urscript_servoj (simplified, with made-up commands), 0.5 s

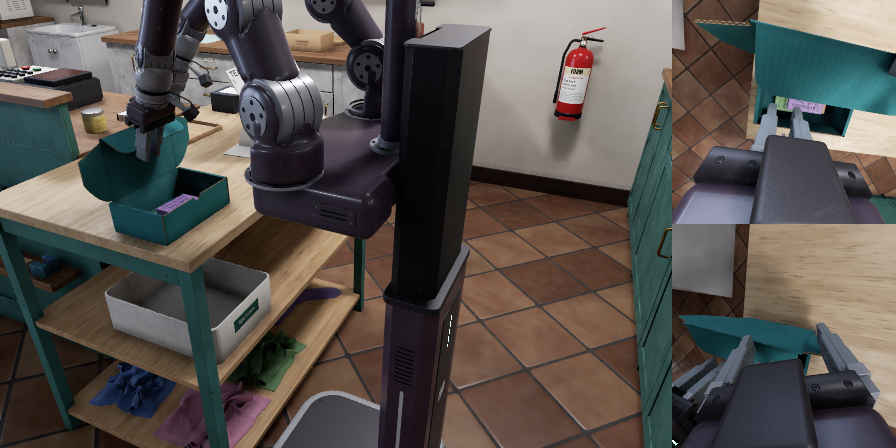R joints -7 38 8 89 38 30 -42, 580 -60 225, 31 35 -89, 35 -91 -23, 89. L joints -17 27 9 112 -20 15 37, 478 82 195, 31 0 -95, 2 -100 1, 22. Torso joints 830. Base. Camera -363 847 602, 39 -78 -49, -89 -45 0
right: servoj([-0.1164, 0.6560, 0.1345, 1.5473, 0.6620, 0.5244, -0.7358])
right: rq_move(14)
left: servoj([-0.2963, 0.4767, 0.1588, 1.9609, -0.3510, 0.2613, 0.6450])
left: rq_move(197)
set_torso([0.830])
set_base([0.000, 0.000, 0.0000])

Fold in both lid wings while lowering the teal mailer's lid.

right: servoj([-0.1220, 0.6666, 0.1338, 1.5444, 0.6383, 0.5133, -0.7150])
right: rq_move(15)
left: servoj([0.0690, 0.4782, 0.1596, 1.9802, 0.3798, 0.2990, -0.4366])
left: rq_move(45)
set_base([0.000, 0.000, -0.0003])
